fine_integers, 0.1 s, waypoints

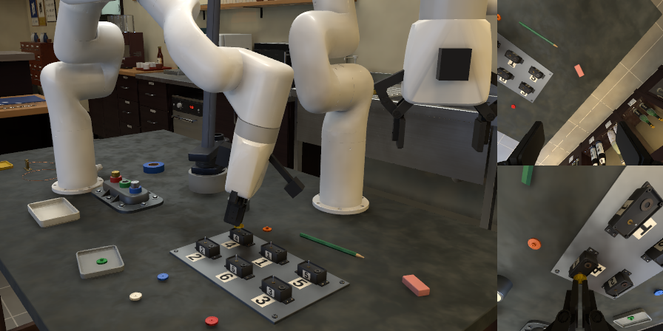R 294 144 62, -1 -26 -97, 100 -6 0, 5. L 448 458 247, 0 0 -100, 0 100 0, 89. Camera 1095 346 390, -94 -21 -28, -21 98 -1
29449,14356,6228,21509,20184,-2775,452,44800,45798,24720,5,31414,-2,8900

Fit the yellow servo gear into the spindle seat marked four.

29452,14353,5828,21513,20187,-2781,13,44793,45823,24723,5,31414,-2,8900
